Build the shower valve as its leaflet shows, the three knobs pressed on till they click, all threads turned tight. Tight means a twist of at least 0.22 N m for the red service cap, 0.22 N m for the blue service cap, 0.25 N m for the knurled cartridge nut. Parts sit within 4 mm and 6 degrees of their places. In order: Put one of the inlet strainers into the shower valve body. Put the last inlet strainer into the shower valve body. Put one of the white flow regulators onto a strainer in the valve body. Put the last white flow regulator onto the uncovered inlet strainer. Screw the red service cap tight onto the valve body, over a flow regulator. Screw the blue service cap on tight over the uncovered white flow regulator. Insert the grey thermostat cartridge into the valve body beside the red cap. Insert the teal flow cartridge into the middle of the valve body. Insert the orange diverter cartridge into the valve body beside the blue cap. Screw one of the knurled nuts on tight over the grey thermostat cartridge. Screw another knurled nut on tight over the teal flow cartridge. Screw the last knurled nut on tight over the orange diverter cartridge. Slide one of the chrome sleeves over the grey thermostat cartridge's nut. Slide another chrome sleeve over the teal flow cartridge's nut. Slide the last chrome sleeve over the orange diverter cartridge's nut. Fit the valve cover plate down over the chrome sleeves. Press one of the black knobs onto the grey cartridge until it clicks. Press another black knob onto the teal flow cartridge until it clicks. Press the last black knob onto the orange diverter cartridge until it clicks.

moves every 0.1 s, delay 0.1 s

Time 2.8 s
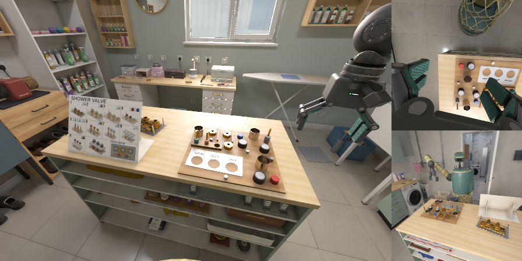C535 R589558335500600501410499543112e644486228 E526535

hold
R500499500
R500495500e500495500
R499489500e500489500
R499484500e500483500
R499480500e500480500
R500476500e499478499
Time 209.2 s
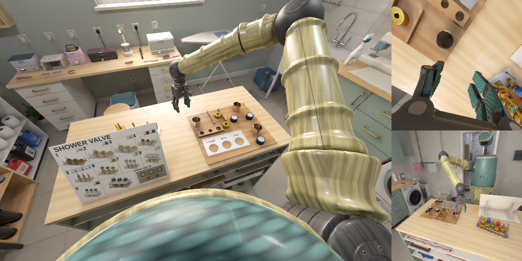C550 R479648422500600500426500432065e573531373 E484550

R559500515500463500500e550512490
R559501515500463499500e547513489
R559502515499463499500e545513487
R559507515499463500500e541517488
R556514515500464500500e537519488
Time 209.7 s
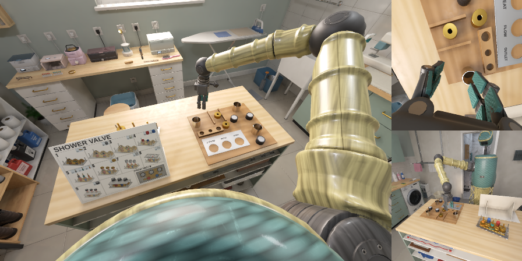C550 R512648431500600500487500401065e600537368 E484550

R548525513500469500500e528521492
R537533510500477499500e517522497
R522536505500486499500
R510534502501492500500
R503525501
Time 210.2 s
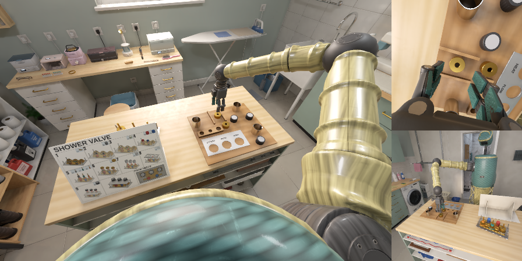C550 R534662438500600499535499406065e613549365 E484550

R501517500
R499508500
hold
hold
hold
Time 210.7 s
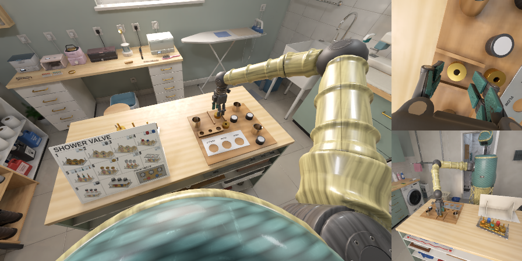C550 R535671438500600500538500407065e611552366 E484550

hold
hold
R499499499
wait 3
R500510500e499508502
R501519501e497514504
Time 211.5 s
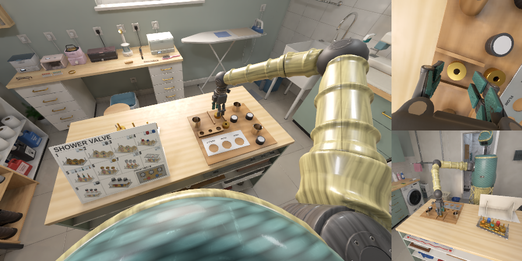C550 R535670438500600500538500407065e612552366 E484550

R501522501
R500517501
R499509499
R499502499
hold
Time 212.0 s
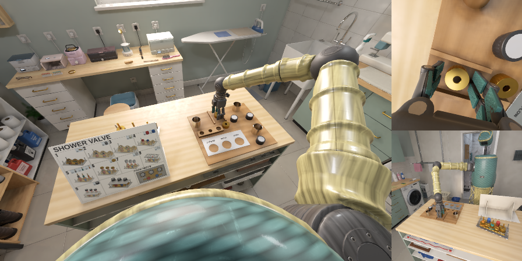C550 R536679438500600500538500407065e610557368 E484550

R500499500500500500474
R499499500
hold
hold
hold
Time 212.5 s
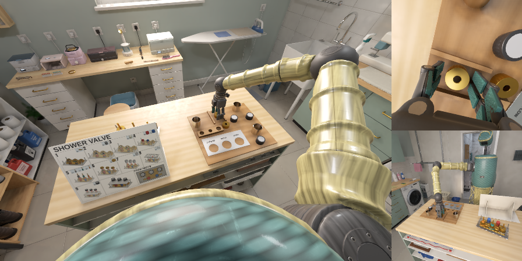C550 R536679438500600500538500407065e610557368 E484550

hold
hold
hold
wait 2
R498490499500499499500
R495480498500498499500
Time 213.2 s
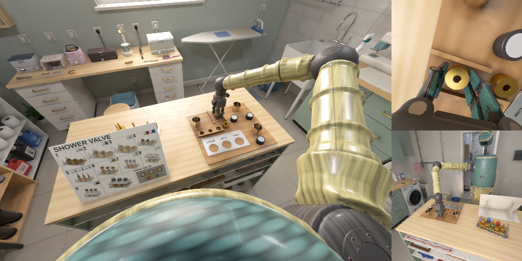C550 R536679438500600500538500407047e610557368 E484550

R483471495500493500500
R469469490499487500500e493487501
R454471487500481500500e483488506
R445479484500476500500e474490510
R439484482500474500500e467493513
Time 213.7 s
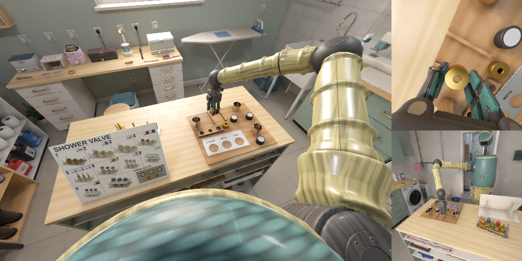C550 R523666435500600500554500416047e606550369 E484550

R438488482499474500500e464495513
R438489481499473500500e461496513
R438490481500473500500e460497512
R438490482500473500500e459498511
R438491482500473500500e458500510
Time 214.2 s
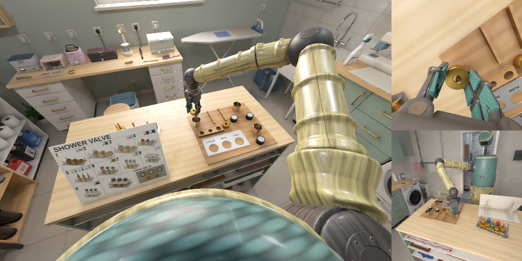C550 R491659424501600500588499452047e586547375 E484550

R437490482500473501500e456501509
R437490481500473501500e455501507
R438490481500474500500e453503506
R438490481500474500500e453503504
R438490482500473501500e453502502
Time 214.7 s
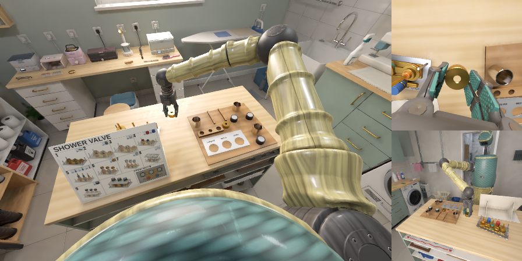C550 R457654414501600500600499501047e562547379 E484550

R438490482500473501500e451505501
R439490482500474500500e451504498
R440491481500474500500e451505496
R445493483500476501500e455509496
R452495485500479501500e460508495
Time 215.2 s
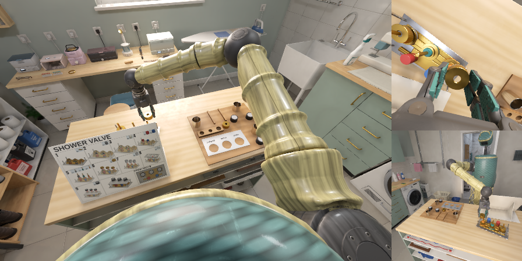C550 R425649403501600500587499548047e535550378 E484550

R461498489500483500500e466507494
R468502491500487500500e472507494
R479506493500491501500e482508497
R489507496500495501500e491508499
R497505499
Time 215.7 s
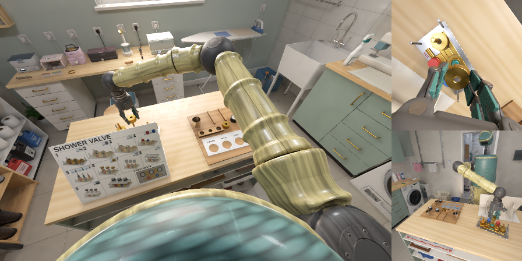C550 R405650397500600500570500572047e518554376 E484550

hold
hold
hold
hold
hold
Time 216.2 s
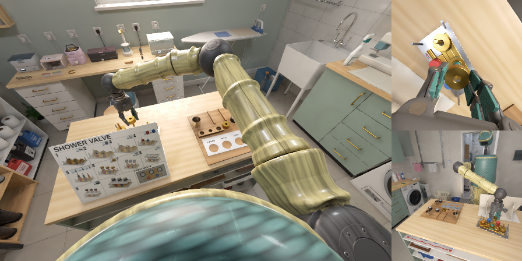C550 R404651397500600500569500573047e517556375 E484550

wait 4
R501504500
R501508499
R501510499
R500508500
R499508500
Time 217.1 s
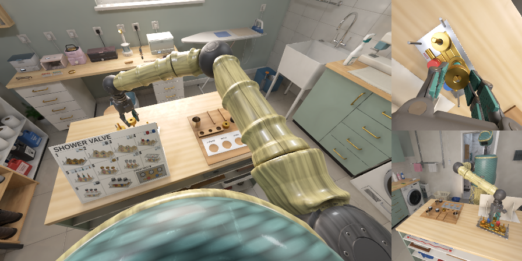C550 R405654397500600500569500573047e517557376 E484550

R499508500
R500512499
R500516499
R500519500e496514501
R500520500e498516501
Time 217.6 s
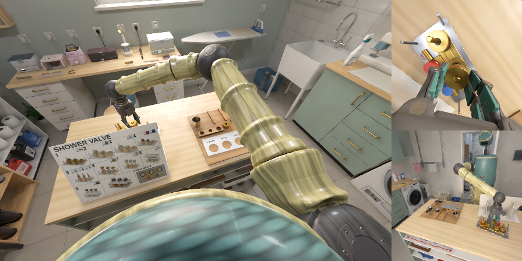C550 R405661397500600500569500573047e515560376 E484550

R500520499
R500518499
R500510500
hold
hold
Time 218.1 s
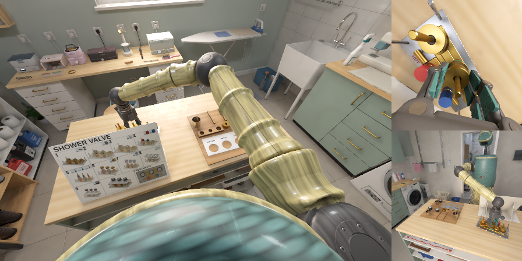C550 R404670397500600500569500573048e514566376 E484550

R500502500501521500500
R500502500501543500500e496496499
R500502500501552500500
R500502500501552500500e495493498
R500502500501553499500
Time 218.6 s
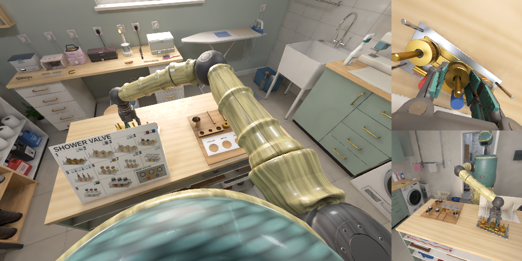C550 R404670397500600500595500531047e513564375 E484550

R501502500501553499500e494494498
R501501500501552500500
R501501501500552500500
R502501500500553500500e493491497
R502501500501553499500
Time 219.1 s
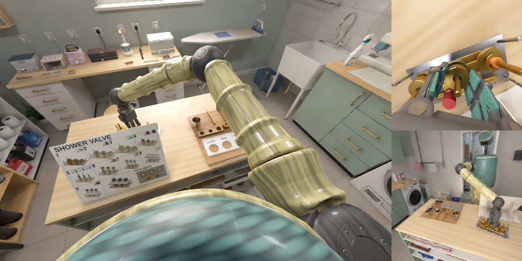C550 R404670397500600500579500439047e510560374 E484550

R502501500501552499500e493489496
R502501500501552499500
R503501499501553499500e493489496
R503501499501553499500
R503500499501552499500e490486494
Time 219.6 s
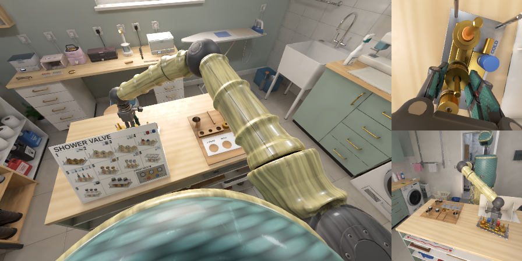C550 R404670397499600499494499400047e507554372 E484550

R503500499501552499500
R502500498501552499500e489486493
R502500498501553499500
R502500498501553499500e486485491
R502500498500552499500
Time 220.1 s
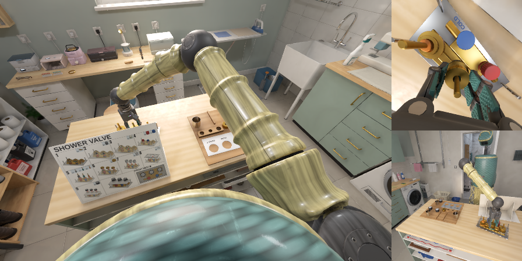C550 R404670397498600499414498449047e502547368 E484550

R502499498500552499500
R501499498500552499500e483485488
R501499498500552499500
R500499498500553499500e482488487
R500499499500553499500
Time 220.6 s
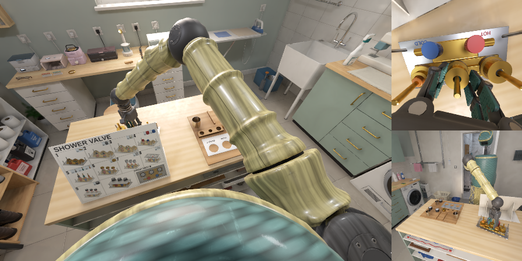C550 R404671397499600500409499541047e494539362 E484550

R500498499500552499500
R500498499500552499500e480488484
R499498500501549499500
R499498500500531500500
hold
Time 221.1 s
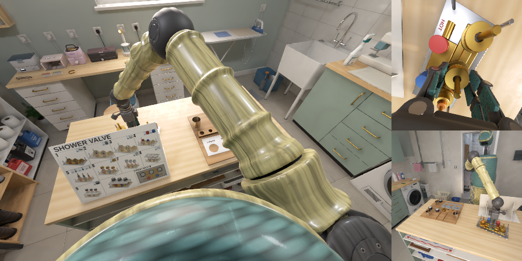C550 R405671396500600500482500598047e484532354 E484550

hold
hold
R499498501500500500510
R499498501500500500508
hold
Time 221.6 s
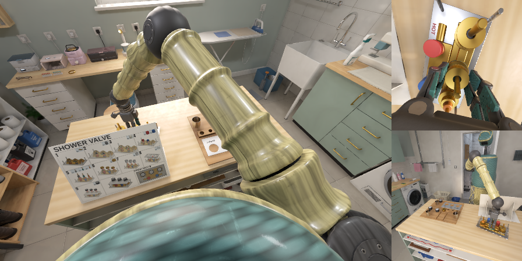C550 R404671397500600500492500600050e483532353 E484550

hold
R501500499500488500500
R500500499500467500500e514507512
R500500500500452500500
R500501501499447500500e521514517
